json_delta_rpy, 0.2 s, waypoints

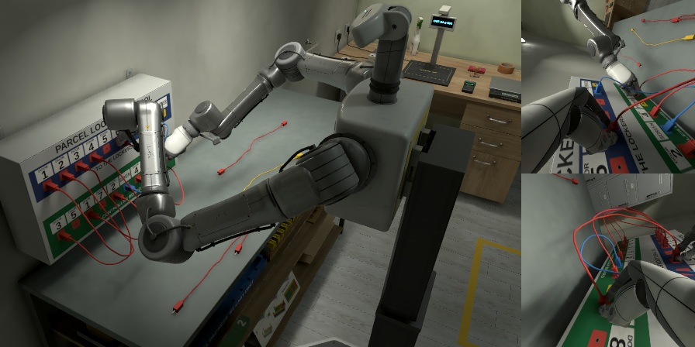R 754 -45 175, 64 2 -77, 0 100 3, 1, tips 17 39 134, 17 64 135, 7 48 69, -11 45 62. L 755 115 343, 64 -3 -77, 1 100 -3, 2, tips 17 -38 134, 17 -65 135, 7 -49 68, -11 -46 60. Base. Camera -124 987 1028, 36 -75 -56, -89 -46 3

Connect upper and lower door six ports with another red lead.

{"right": {"position": {"x": -0.9, "y": -0.2, "z": 0.2}, "rotation": {"roll": 0.0, "pitch": 0.0, "yaw": -0.1}, "grip": 0.07, "thumb": {"thumb_x": -1.0, "thumb_y": -8.0, "thumb_z": 1.0}, "index": {"index_x": 0.0, "index_y": 5.0, "index_z": 1.0}, "middle": {"middle_x": 0.0, "middle_y": -1.0, "middle_z": 7.0}, "ring": {"ring_x": 0.0, "ring_y": -2.0, "ring_z": 8.6}}, "left": {"position": {"x": -1.7, "y": -0.1, "z": 0.0}, "rotation": {"roll": 0.0, "pitch": 0.1, "yaw": 0.0}, "thumb": {"thumb_x": 0.2, "thumb_y": -0.1, "thumb_z": -0.3}, "index": {"index_x": -0.1, "index_y": 0.0, "index_z": -0.3}, "middle": {"middle_x": -0.1, "middle_y": 0.8, "middle_z": 0.0}, "ring": {"ring_x": 0.0, "ring_y": 0.0, "ring_z": -0.1}}}
